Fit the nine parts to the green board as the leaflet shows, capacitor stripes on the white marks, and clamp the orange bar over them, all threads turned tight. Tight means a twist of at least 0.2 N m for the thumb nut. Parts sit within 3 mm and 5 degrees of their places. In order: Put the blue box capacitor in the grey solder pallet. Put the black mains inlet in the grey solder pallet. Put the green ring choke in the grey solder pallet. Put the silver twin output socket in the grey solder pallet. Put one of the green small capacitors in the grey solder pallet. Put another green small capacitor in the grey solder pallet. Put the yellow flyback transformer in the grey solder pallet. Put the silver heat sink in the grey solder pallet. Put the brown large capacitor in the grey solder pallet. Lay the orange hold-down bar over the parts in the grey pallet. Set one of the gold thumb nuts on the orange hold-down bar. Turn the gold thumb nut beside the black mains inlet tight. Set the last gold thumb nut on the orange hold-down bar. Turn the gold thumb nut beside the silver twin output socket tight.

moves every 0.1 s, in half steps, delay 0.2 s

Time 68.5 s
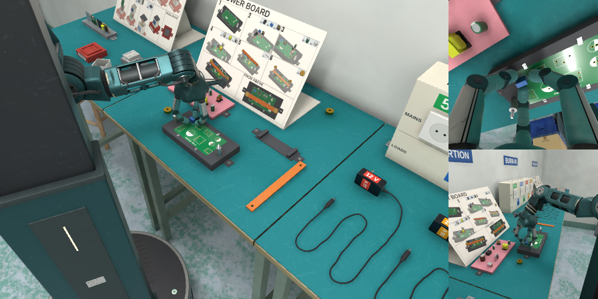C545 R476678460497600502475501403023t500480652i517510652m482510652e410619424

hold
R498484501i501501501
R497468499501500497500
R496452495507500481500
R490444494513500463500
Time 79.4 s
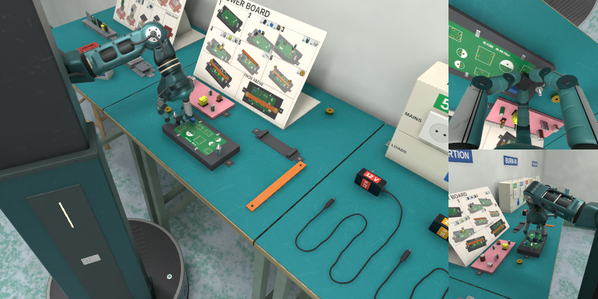C545 R467672452500600500432500573019t500487652i517510653m481511652e395620440

Ri486496494m514495494
Ri486496494m514495494
Rt500505498i486496494m514495494
R499506503497500499500i486497494m514495494
R498518505493500499500i486497494m514495494
R497524508493500499500i486497494m514495494
R498522505i486497494m514495494
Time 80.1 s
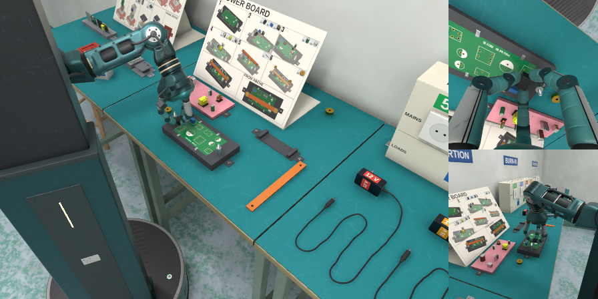C545 R467673453500600499432501574019t500487652i517510653m481511652e394620440

R499516503i486497494m514495494
R499512498i486497494m514495494
R499510498i486497494m514495494
R500510500i486497494m514495494
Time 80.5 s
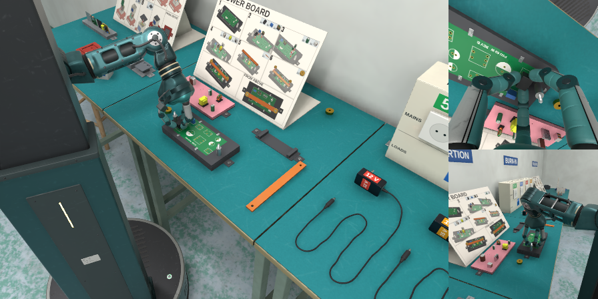C545 R467677453501600496432503574019t500487652i517510653m481511652e395620440

R500508500t500504498i486497494m514495494
Ri486497494m514495494
Ri486497494m514496494
Ri486497494m514496494
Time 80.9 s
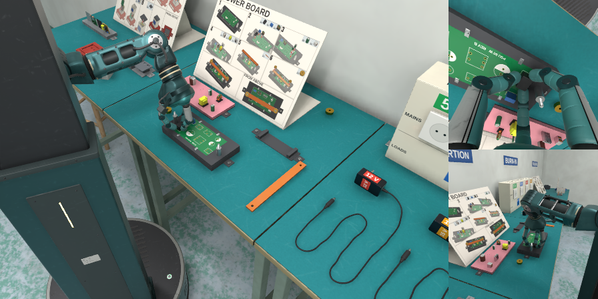C545 R467678453501600497432503573019t500487652i517510653m481511652e394620440

Ri486497494m514496494
Rt500503499i492498497m508497497
Rt500501500i499500500m501500500
R500500500t500499500i501500500m499500500
R500498500t500498500i501501500m499501500
Rt500497500i502501500m498501500
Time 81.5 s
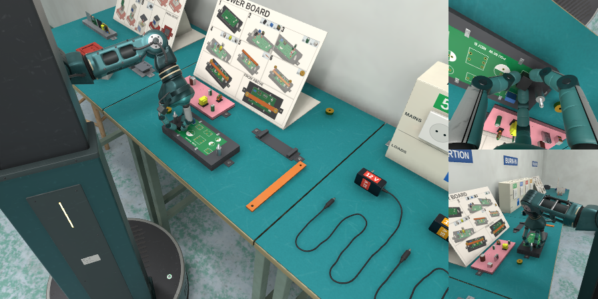C545 R467678453501600497432503574021t500486652i517510653m480511652e395620440

R500498500t500497500i502501500m498501500
Rt500489500i506504500m493504500
Rt500488500i507504500m493504500
Rt500490500i505503500m495503500
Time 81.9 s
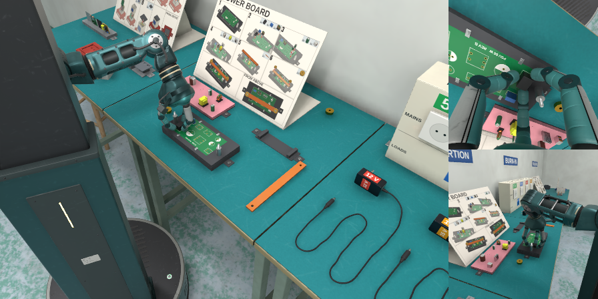C545 R467678453501600496432503574027t500483652i520511653m478513653e395620440

Rm499500500
Rm502499500
hold
hold
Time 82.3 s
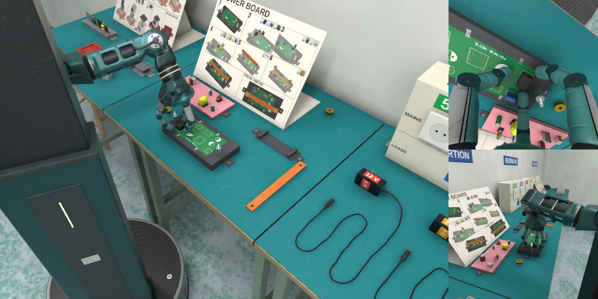C545 R467678453501600496432503574042t500471652i525515653m474515653e395620440

hold
R500484500
R500466500500498496500
R503440507504494480500
R509426518509488463500
R527442538513478452500
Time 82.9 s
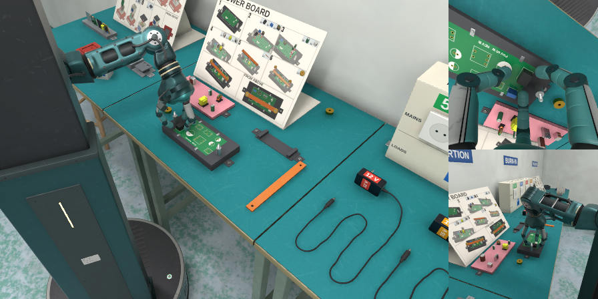C545 R467673454504600497432505573042t500471652i525515653m474515652e392621439

R542470560512472450500
R553490575511470462500
R559498578506470475500
R564502580500470491500
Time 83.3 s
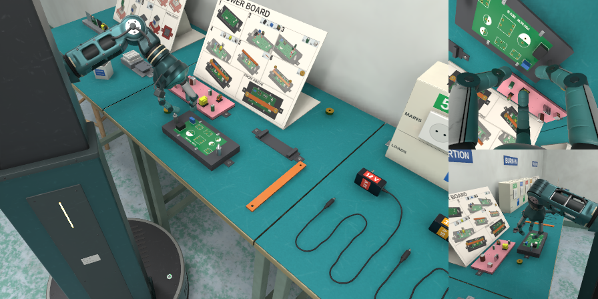C545 R474663463535593508425523562042t500471652i526515653m474515652e385621436

R564502578494472505500
R563506577485472525500
R558516572479472541500
R542538551479478545500
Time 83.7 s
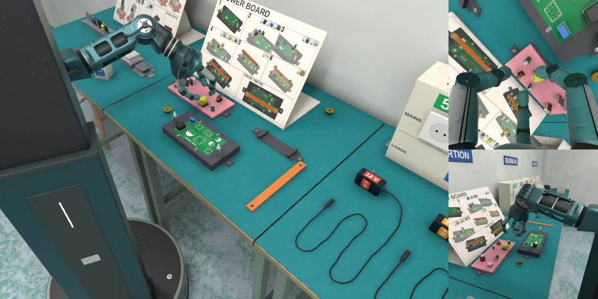C545 R487663480535593513414525545042t500471652i526515653m474515652e400619446

R525562530480484542500
R510554511486490531500
R501524502493496514500
hold
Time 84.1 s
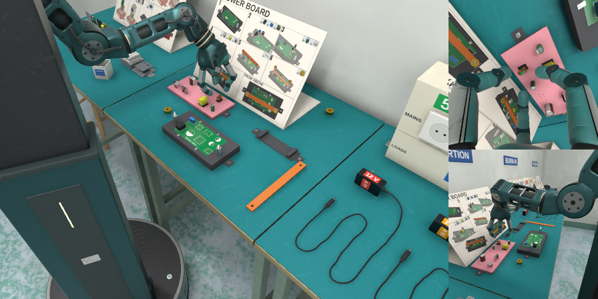C545 R494673489503600502404502529042t500471652i526515653m474515652e421609459

hold
hold
hold
R503502501
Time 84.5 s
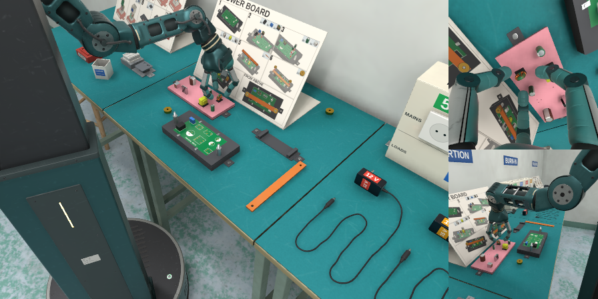C545 R494674489500600500404500528042t500471652i526515653m474515652e422609459

hold
R500500500
hold
hold
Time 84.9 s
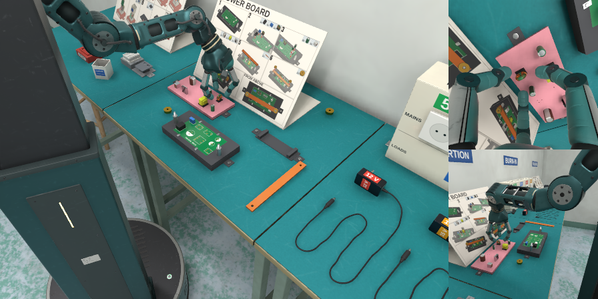C545 R494675489500600500404500528042t500471652i526515653m474515652e422609459

hold
R499506503t500503500i496498499m503498500
R498510505t500509500i491495499m508496500
R498512505t500502500i497498499m502499500
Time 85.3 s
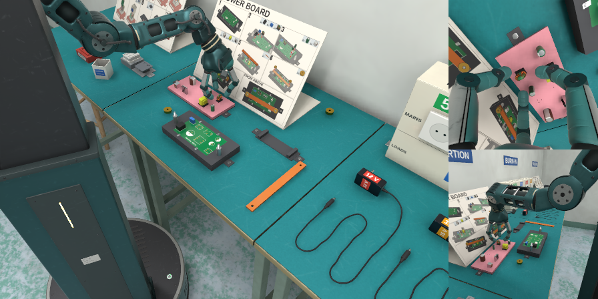C545 R494675489500600500404500529042t500471652i525515653m474515652e422609459

R499512503t500504499i493496498m506496498
R500514500t500503500i497498500m503498500
R500516500m504498500
R500516500t500504501i498499501m503498501
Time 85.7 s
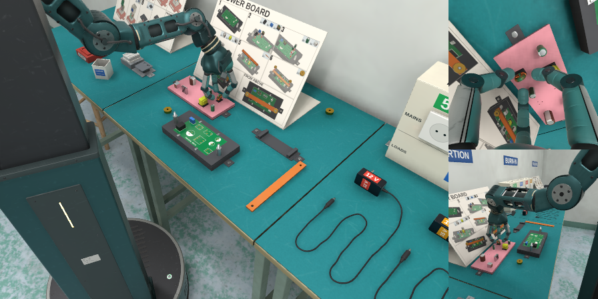C545 R494677490500600500404500529028t500477652i518511651m480511652e422608460

R500514500t500501499i498499499m502499499
R500508500t500505498i493496497m507496497
Rt500502500i499499500m502499500
Rt500504499i496498499m504498499
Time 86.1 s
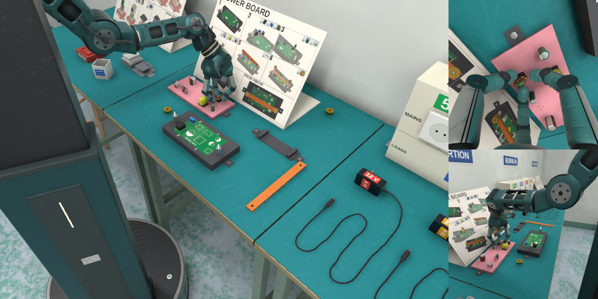C545 R494681490500600500404500528020t500481652i516509652m484509652e423608460

Rt500506498i494497497m506496497
Rt500499501i502501501m498501501
hold
Rt500495502i505503503m495503503
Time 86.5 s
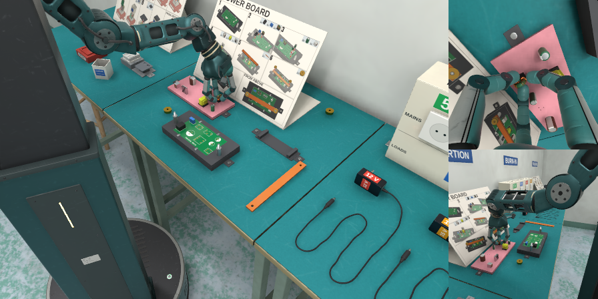C545 R494681490500600500404500528009t500486650i511506650m489506650e423608460

Rt500498500m498501501
Rt500499500
hold
hold
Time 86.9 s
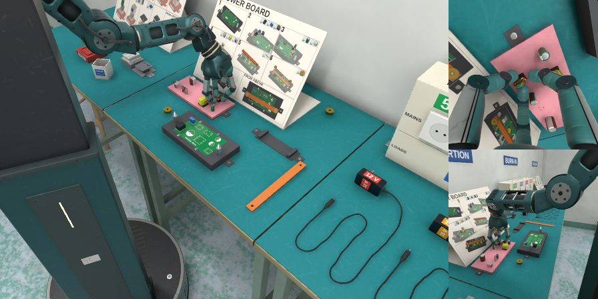C545 R494681490500600500404500528019t500482652i516509653m485509652e423608460

Rt500505500i495497500m504497500
hold
Rt500505500i495497500m505497500
Rt500505500i495497500m505497500
Rt500503500i495497500m503499500
Rt500502499i497498498m503498498
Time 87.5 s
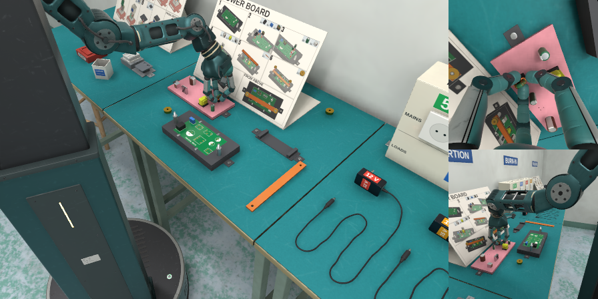C545 R494681490500600500404500528008t500487653i511506653m489506653e423608460

Rt500505497i493496495m507496495
Rt500508495i489494493m511493493
Rt500509495i489494493m512493493
hold
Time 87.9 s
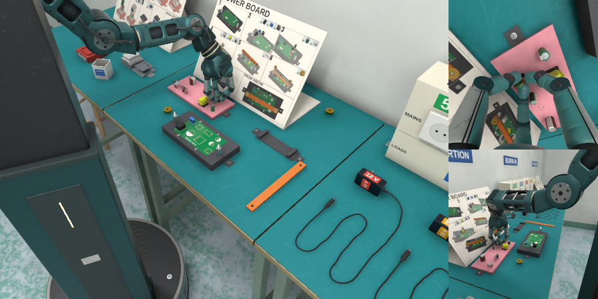C545 R494681490500600500404500528006t500488652i509505652m490506652e423608460

hold
R499486498
R499468498501506497500
R497442495509532487500
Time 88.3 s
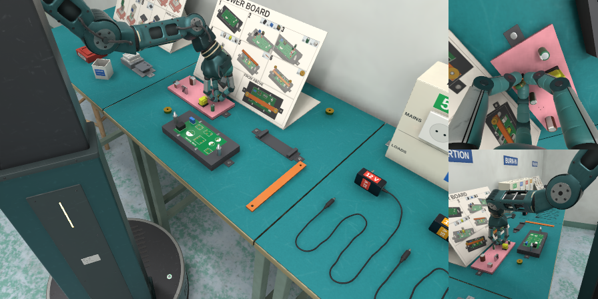C545 R494680490500600500404500528005t500488652i508505652m490506652e422608460

R494424492518560476500
R491434485523576474500
R490454483526582479500
R490476478528584485500
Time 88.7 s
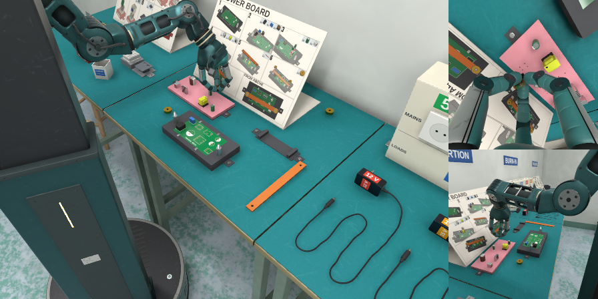C545 R493666488515598509421507561005t500488652i508505652m490506652e416612457

R492488477530584488500
R493498475533582491500
R493500475535582495500i491495495m511493493
R489500472538580495500
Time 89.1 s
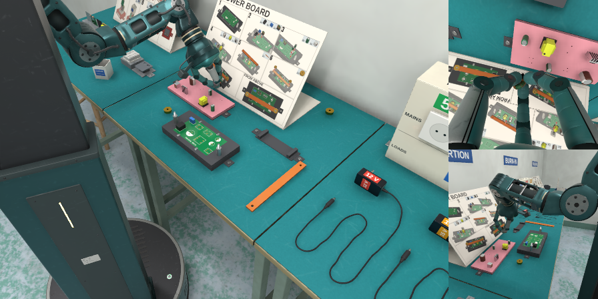C545 R492663484533593516470495595005t500488652i508505652m490506652e413614455

R489500472540578496500
R489500472543578497500
R489502472546576498500m510493494
R489502472547574497500m510492494
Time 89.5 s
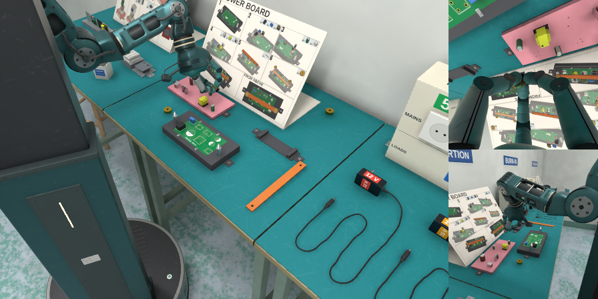C545 R490663478546587519526466591005t500488652i508505652m490506652e411615451

R488502470549574501500m510492494
R488500470549572506500m510492493
R491498471549572510500m510492493
R491500471549574515500m510492493
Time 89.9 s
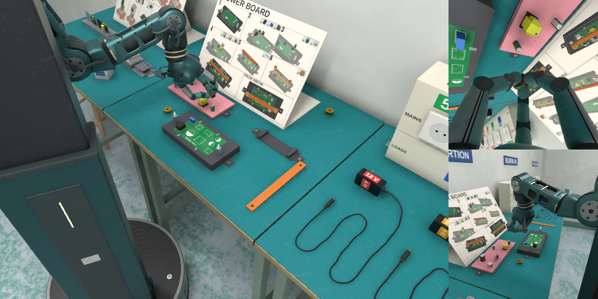C545 R488663472557580521565441548005t500488652i508505652m490506652e406618444

R491500471546572518500m510492494
R491500471542572524500m510492494
R493498472540572530500m510492494
R494498474538574533500m510492493
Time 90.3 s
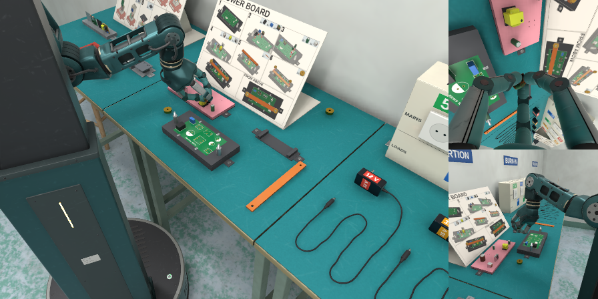C545 R485663466556581517583445488005t500488652i508505652m490506652e404619440

R494500474534574535500m510492493
R493500475530576535500m510492493
R493500475525578535500m510492494
R493500477522578534500m510492494
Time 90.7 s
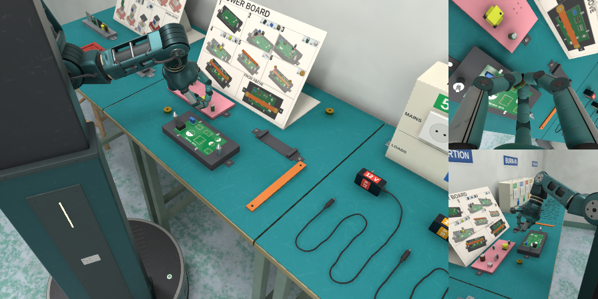C545 R484663460543590511570474434005t500488652i508505652m490506652e407618437

R494504478521580534500m510492494
R495510480516580534500m510491493
R496518482510580535500m510491493
R498532486505580538500m510491494
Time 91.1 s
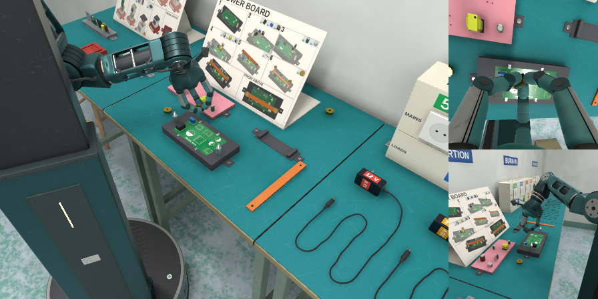C545 R482664455523597505525499403005t500488652i508505652m490506652e408618436

R500542491500574538500m510491494
R500530496499546525500i492495496m510491494
Rm510491494
R497500499500502500500m510491494
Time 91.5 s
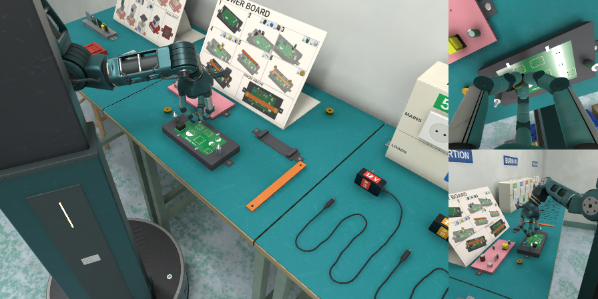C545 R481671453500600501476501403005t500488652i509505652m490506652e411617436

R497500499m510491493
R498502501m510491493
R499514503501498502500m510491493
R500526504502498504500m510491493
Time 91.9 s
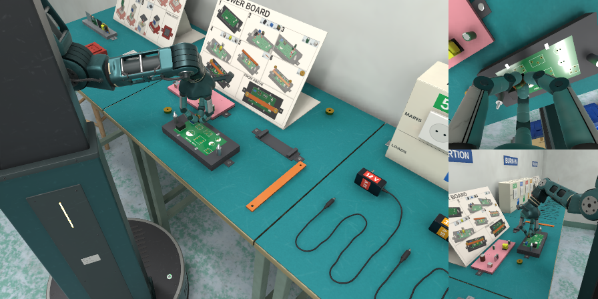C545 R481671453500600501475501403005t500488652i509505652m490506652e411617436

R502526504502498504500m510491493
R501520502m510491493
R500514500m510491493
R498510501m510491493
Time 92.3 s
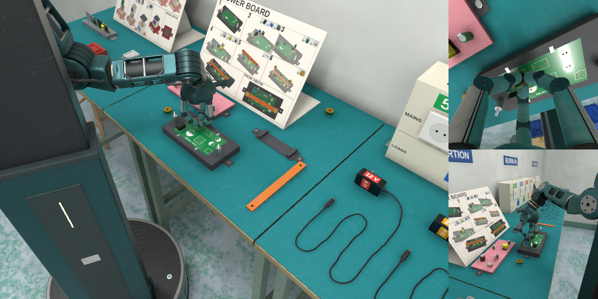C545 R481676454497600501476501403005t500488652i509505652m490506652e412616436

R498508501i492495495m510491493
R500508500t499509496m510491493
Rm510491493
Rt499508496m509491494
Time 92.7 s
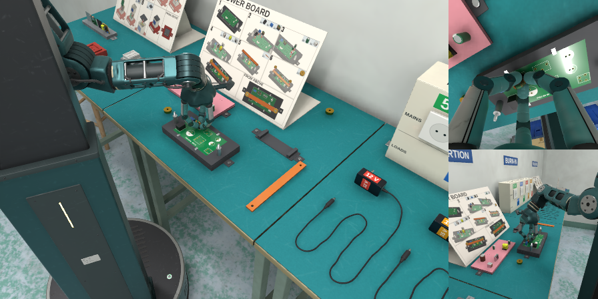C545 R481678454498600502476501403005t500488652i509505652m490506652e412616436

Rt499508496m509491494
Rt499508496m509491494
Rt500506497i494496497m507493496
Rt500502499i498499499m502498499
Rt500499500i501500500m499500500
Rt500499500i501501500m499501500
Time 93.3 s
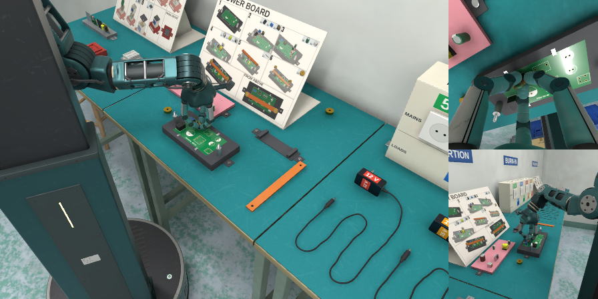C545 R481678454498600502476501403005t500488652i509505652m490506652e412616436

Rt500498500i501501500m498501500
Rt500498500i502501500m498501500
Rt500494500i506503500m495503500
Rt500493500i507504500m494504500
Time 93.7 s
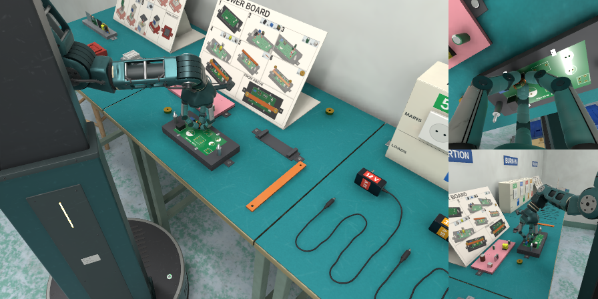C545 R481678454498600502476501403009t500486652i511506653m489507652e412616436

Rt500495500
hold
hold
hold
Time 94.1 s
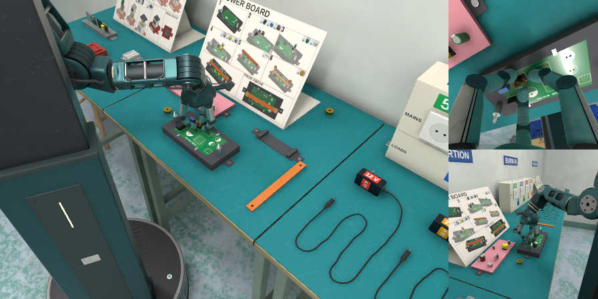C545 R481678454498600502476501403023t500479652i517510652m483510652e412616436

R500484500
R499466503501498497500
R493440512503484479500
R483424526506468457500
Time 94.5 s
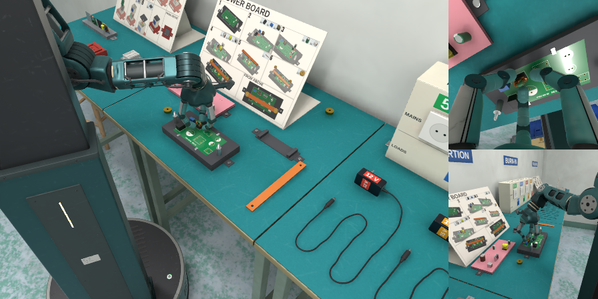C545 R481675454498600502477501403024t500479652i518510653m482510652e412616436

R471440551507450448500
R463470575504438452500
R461490591501434460500
R464498597497436470500
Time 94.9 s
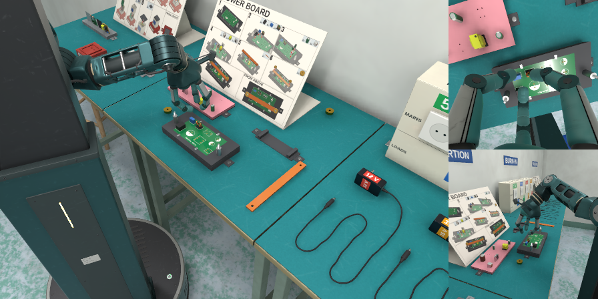C545 R477663464529595510511507401024t500479652i518510653m482510652e397620436

R465500599494438483500
R464500597491438491500
R462500598486438498500
R462500598480436505500
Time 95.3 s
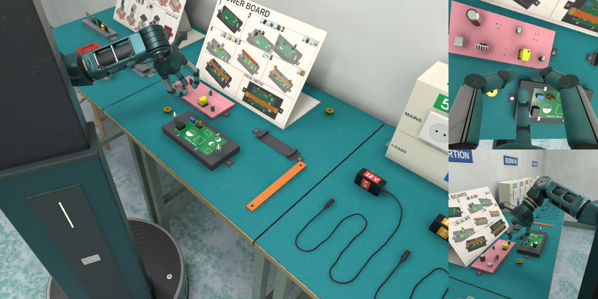C545 R469663485536591522555498416024t500479652i518510653m482510652e395620439

R466506598474434515500
R472514591467436520500
R482530564469450523500
R490544536474468524500
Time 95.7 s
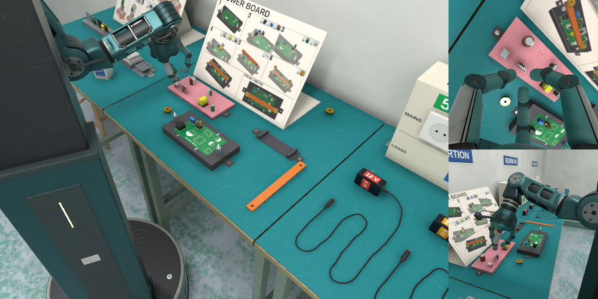C545 R462664505519597517587491451024t500479652i518510653m482510652e410615452

R495552518476478525500
R495542513481482520500
R496522506489490510500
hold
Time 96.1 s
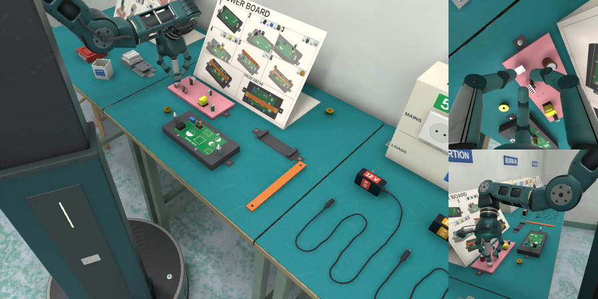C545 R460674510501600502596500470024t500479652i518510653m482510652e424605465

hold
hold
hold
R500516500
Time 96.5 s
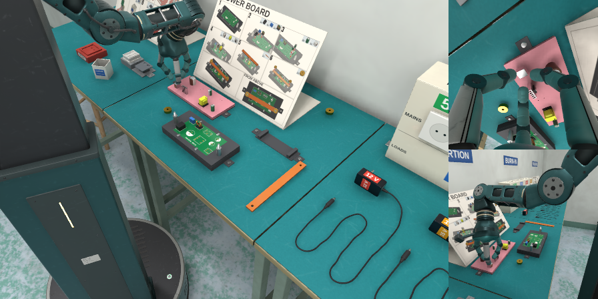C545 R459675510500600500596500472024t500479652i518510653m482510652e424605466

R500532504499502503500
R500532504
R501522502
R500512500
